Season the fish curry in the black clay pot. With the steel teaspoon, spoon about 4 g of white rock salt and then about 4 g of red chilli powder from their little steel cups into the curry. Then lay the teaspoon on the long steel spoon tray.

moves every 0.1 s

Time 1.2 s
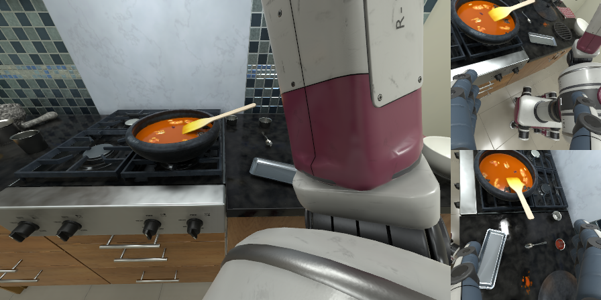C535 R549501355442573536510462592126t500425645i523574647m500574647r477574647e511467302 L427504267559565548579468447126t500576645i523426647m500426647r477426647e390515177

hold
R501498499 L501497499
R502493498e506491492 L503491498e504493499
R504486498501500501500e511481482 L504484498501500501500e508485498
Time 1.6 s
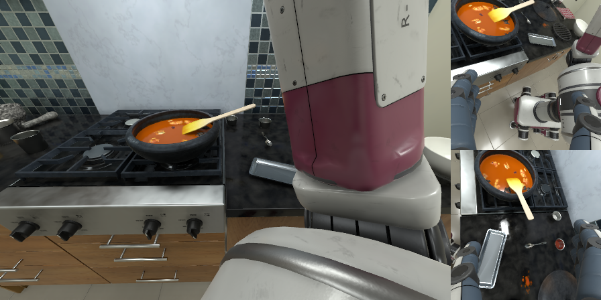C535 R549500355442573536510462592126t500425645i523574647m500574647r477574647e511468301 L426503268559565548579468447126t500576645i523426647m500426647r477426647e390515177

R505480497e516473473 L504479497e512478496
R504477497501500501500e518470468 L503476498500500501500e513476498
R500474500e520469467 L500473500e514474500
R499474501e520471470 L499475501e513474500
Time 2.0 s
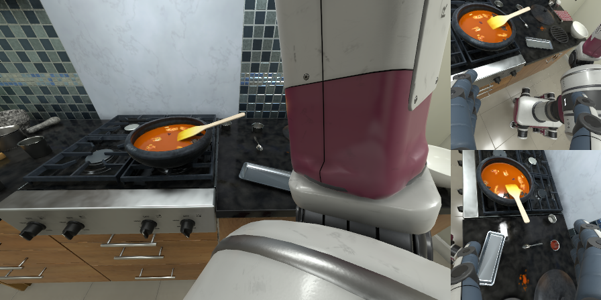C535 R542499360441572537510461592126t500425645i523574647m500574647r477574647e511465294 L420501272558565549579469447126t500576645i523426647m500426647r477426647e388515182

R500477500e518473474 L500478500e512476499
R500479500e517474477 L500480500e511478499
R499480500e516475479 L498480501e510478499
R499479500e515476482 L499480501e510478500
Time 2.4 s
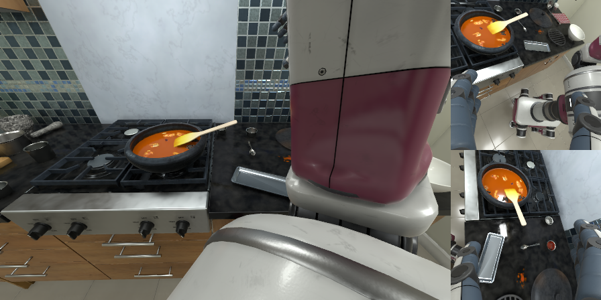C535 R536500364441572537510461592126t500425645i523574647m500574647r477574647e513463288 L413502277558565548579469447126t500576645i523426647m500426647r477426647e386514186

R499480501e514477485 L499481501e509479500
R498480501e513477486 L499481501e508479500
R498480501500500499500e513477488 L498481501e507479500
R499480501e512477489 L498481501e507479501
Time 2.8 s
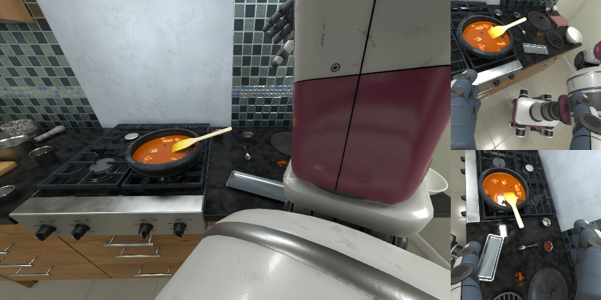C535 R531500368441572537510461592126t500425645i523574647m500574647r477574647e514462286 L408502280558565548579469447126t500576645i523426647m500426647r477426647e385514190

R499480501e510477491 L499482501e506480501
R498480501e509477492 L499481501500500499500e505479501
R498480501499500500500e508477494 L498481501e505479501
R499480501e507478495 L498481501e504480501
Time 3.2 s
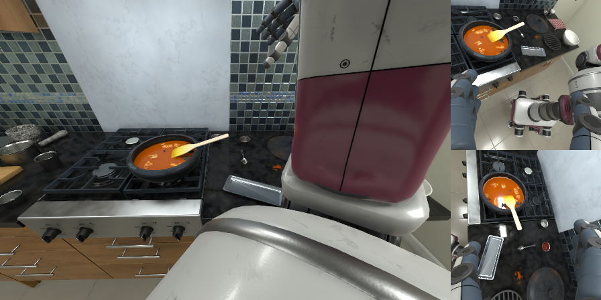C535 R527501371441573536510462592126t500425645i523574647m500574647r477574647e515462285 L405503283559565548579468447126t500576645i523426647m500426647r477426647e385514192

R499481501e505478496 L499482501e503481502
R499483501e504478496 L499484501499500500500e502482501
R499487500500500499500e502479497 L499487501e500484499
R499492500e500487499 L499493501e500491499
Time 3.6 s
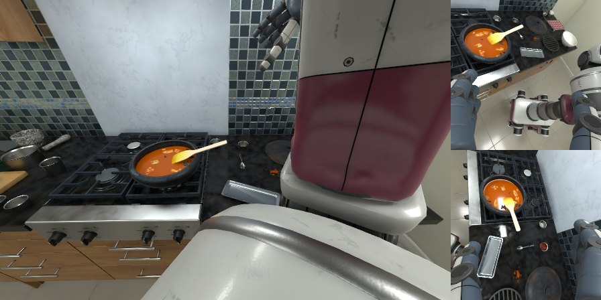C535 R525503372442573536510462592126t500425645i523574647m500574647r477574647e516461284 L403506284559565548578468447126t500576645i523426647m500426647r477426647e384515194

hold
hold
hold
hold
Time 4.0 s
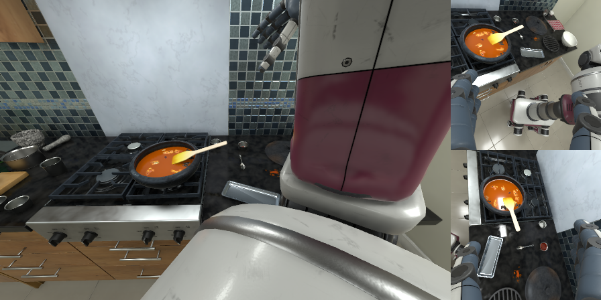C535 R525503372442573536510462592126t500425645i523574647m500574647r477574647e515461284 L403506284559565548579468447126t500576645i523426647m500426647r477426647e384515194

hold
R500500501
R498502504
R495505510
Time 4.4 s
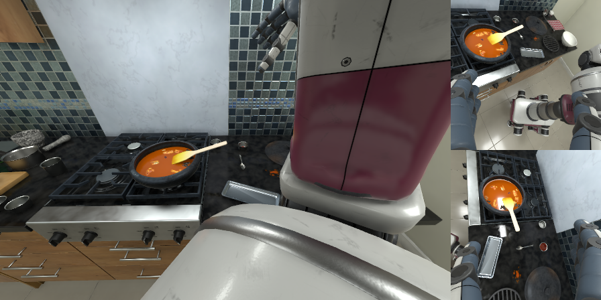C535 R525503373442573536510462592126t500425645i523574647m500574647r477574647e515461285 L403506284559565548579468447126t500576645i523426647m500426647r477426647e384515194

R492508517501499500500
R488513525502498500500e505500515
R483517532502497500500e506501519
R478522537503497500500e505502525
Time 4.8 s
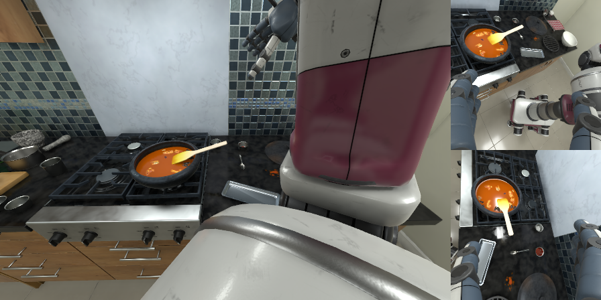C535 R518509384441572536506460592126t500425645i523574647m500574647r477574647e517461292 L403506284559565548579468447126t500576645i523426647m500426647r477426647e384515194

R472527542503497501500e505504529
R466532546503498502500e506506534
R460535548504498504500e507508537
R455539548504499505500e508511540
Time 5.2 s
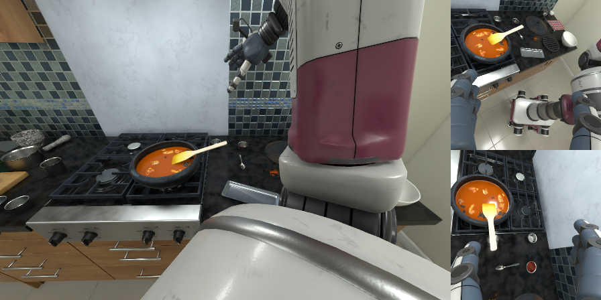C535 R503523404437569536504457590126t500425645i523574647m500574647r477574647e519464306 L403506284559565548579468447126t500576645i523426647m500426647r477426647e384515194

R451542547504500507500e510514543
R448544545503502509500e512518544
R446544543502505511500e513522545
R446543539501507513500e515526545
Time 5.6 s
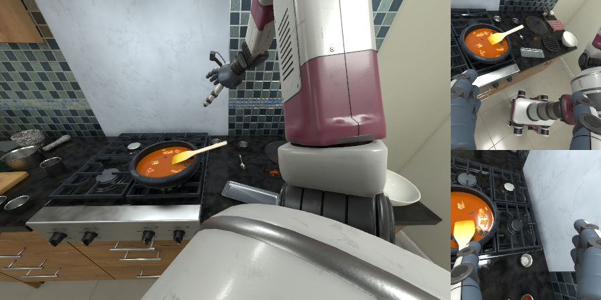C535 R480542423430559540513455589126t500425645i523574647m500574647r477574647e523471325 L403506284559565548579468447126t500576645i523426647m500426647r477426647e384515194

R448541534500509513500e517529544
R451538529498511513500e519532542
R456534525496512512500e520534539
R462531520495513510500e521536536
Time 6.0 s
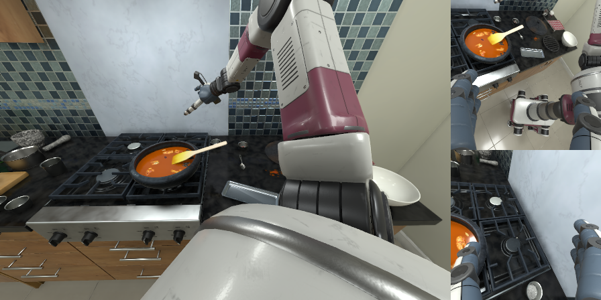C535 R460558435427548549534464587126t500425645i523574647m500574647r477574647e529485343 L403506284559565548579468447126t500576645i523426647m500426647r477426647e384515194

R468526517495512507500e521538532
R474521514495511505500e522539528
R482516512494511504500e522539525
R490512512493510503500e523538521
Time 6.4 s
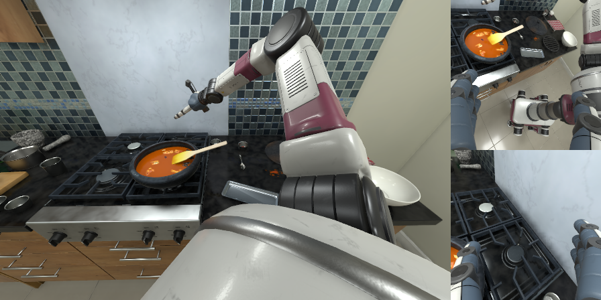C535 R450566441433548556551474582126t500425645i523574647m500574647r477574647e538501355 L403506284559565548579468447126t500576645i523426647m500426647r477426647e384515194

R499507512493509501500e522537517
R508504513493508500500e522535513
R515502512493507499500e523533510
R521500512493507499500e522531508
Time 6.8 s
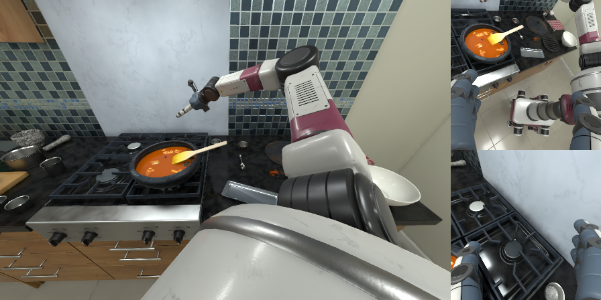C535 R454568446440555558560482578126t500425645i523574647m500574647r477574647e547516361 L403506284559565548579468447126t500576645i523426647m500426647r477426647e384515194

R528499512492506498500e522530505
R533499511492505498500e522527502
R537498510492504499500e522523500
R539497508493504499500e521521499
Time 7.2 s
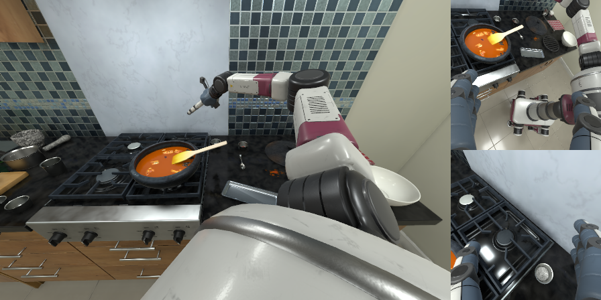C535 R469568450446563555565490575126t500425645i523574647m500574647r477574647e557527363 L403506284559565548579468447126t500576645i523426647m500426647r477426647e384515194

R540496506493503499500e520518497
R540497505493503499500e519517496
R538497503494502499500e517514496
R535498502495502499500e515512496
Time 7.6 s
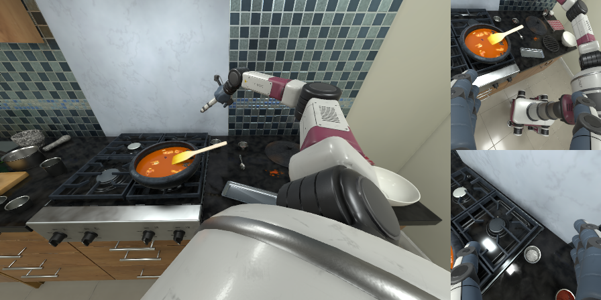C535 R486567452449569551568496574126t500425645i523574647m500574647r477574647e565535361 L403506284559565548579468447126t500576645i523426647m500426647r477426647e384515194

R531497501496501500500
R526498500496501500500
R520498500497501500500
R514499500498500499500
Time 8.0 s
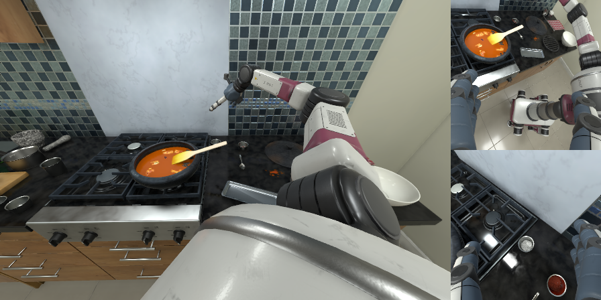C535 R496566452449571548569500573126t500425645i523574647m500574647r477574647e570538359 L403506284559565548579468447126t500576645i523426647m500426647r477426647e384515194

R508500500
R503500500499500500500
hold
hold
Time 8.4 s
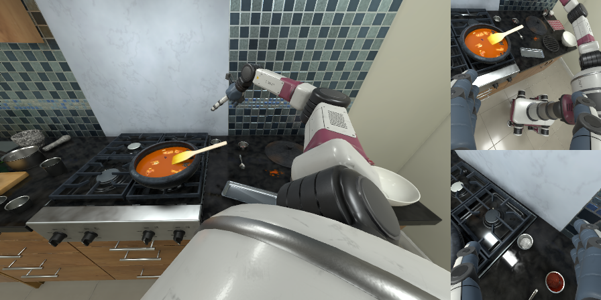C535 R498566452449572547568500573126t500425645i523574647m500574647r477574647e570538359 L403506284559565548579468447126t500576645i523426647m500426647r477426647e384515194

hold
R499504500t500508500i500492500m500492500r500492500
R498509501t500512500i500488500m500488500r500488500
R496518502500500499500t500511500i500489500m500489500r500489500
